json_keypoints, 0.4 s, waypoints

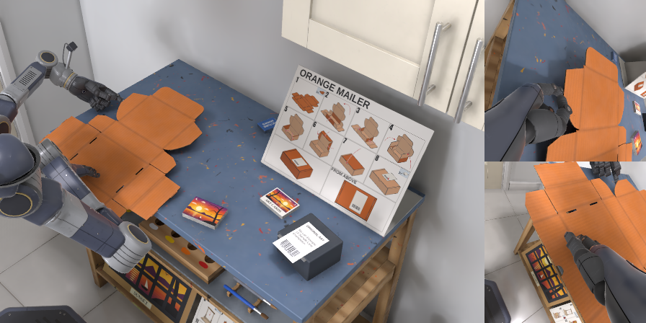R 300 4 783, -14 -9 -99, 85 51 -16, 30, tips 55 104 75, 27 144 97, 4 154 101, -18 145 97, -39 121 88. L 588 191 834, -23 -96 -17, -84 10 53, 0, tips 33 -78 94, 29 -110 122, 6 -40 64, -10 -37 59, -22 -38 54. Base. Camera -285 -1167 2039, 54 50 -68, 67 -74 0
{"right": {"points": [315.9, 14.9, 901.4, 278.6, -8.3, 787.0, 320.8, 17.0, 778.9], "thumb": [55.4, 103.9, 74.6], "index": [27.2, 143.7, 96.6], "middle": [4.3, 153.7, 101.2], "ring": [-17.7, 144.8, 97.0], "little": [-39.4, 121.0, 87.8]}, "left": {"points": [615.5, 305.8, 854.4, 580.0, 191.8, 838.8, 596.9, 189.7, 828.2], "thumb": [32.8, -78.0, 94.3], "index": [28.7, -110.1, 121.7], "middle": [5.5, -40.1, 63.8], "ring": [-10.0, -37.5, 58.5], "little": [-22.1, -37.7, 54.2]}, "base": [0.0, 0.0, 0.000]}

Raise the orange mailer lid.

{"right": {"points": [337.3, 17.7, 916.8, 317.6, 5.6, 796.5, 359.8, 31.2, 797.1], "thumb": [55.5, 104.3, 74.8], "index": [27.2, 143.8, 96.5], "middle": [4.2, 153.2, 102.7], "ring": [-18.0, 145.3, 97.2], "little": [-40.4, 122.8, 85.1]}, "left": {"points": [615.5, 296.9, 853.3, 580.1, 182.9, 837.8, 596.9, 180.8, 827.2], "thumb": [32.9, -78.5, 94.2], "index": [28.6, -110.6, 121.2], "middle": [5.5, -40.2, 63.5], "ring": [-10.0, -37.5, 58.3], "little": [-21.8, -37.7, 55.1]}, "base": [0.2, -0.2, 0.000]}
